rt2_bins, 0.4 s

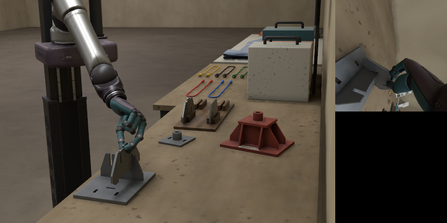R 812 -64 114, 52 -48 -71, 68 73 0, 1, tips 15 37 124, 24 53 126, 6 53 126, -10 43 56, -22 42 51. Base. Camera 1930 -482 521, -87 42 -26, 44 90 -2

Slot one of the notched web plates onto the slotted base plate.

0 128 128 121 128 128 128 255 128 128 128 128 128 128 128 128 128 128 128 128 128 128 128 128 128 128
